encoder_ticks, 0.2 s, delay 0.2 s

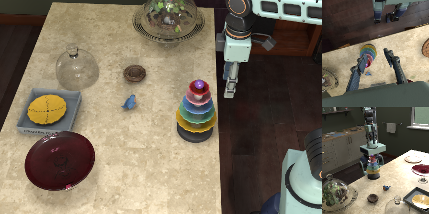R joints -12 -11 -39 116 -7 73 145, 305 -176 326, 0 0 -100, -18 98 0, 60. Torso joints 441. Base. Camera 304 623 1143, 16 -62 -77, -97 -24 0
1914,1920,1606,3362,1967,2882,3699,60,441,0,0,2048

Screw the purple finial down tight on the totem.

done
